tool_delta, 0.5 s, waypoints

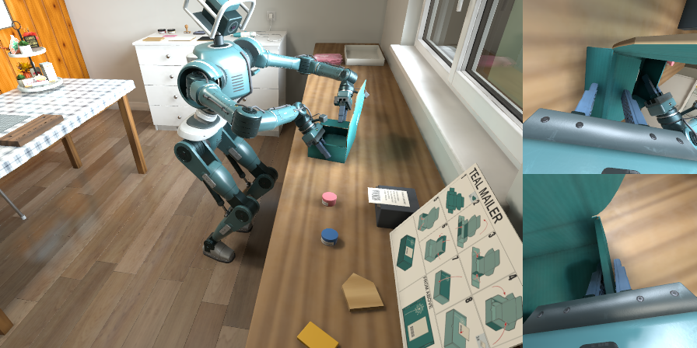R 241 663 1120, 59 74 -31, -41 -5 -91, 16. L 332 622 1323, -20 75 -63, -37 -65 -66, 44. Base. Camera 694, -2 56 83, 100 4 0

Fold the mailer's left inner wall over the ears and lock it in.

R492500511499503500500 L498501510548528515498 B500500500
